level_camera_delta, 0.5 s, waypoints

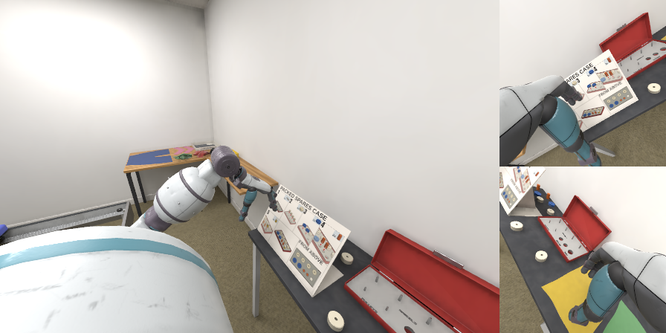R 476 511 -33, 0 100 0, 53 1 84, 80, tips 21 8 153, 30 108 155, 6 108 154. L 34 410 548, 0 100 0, -88 0 -47, 119, tips 21 13 152, 30 -130 154, 6 -130 154. Base. Head 62 22. Camera 1524, 0 38 93, 100 0 0

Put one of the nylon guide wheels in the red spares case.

R500500500500500500501t500500500 L500500500 B500551500
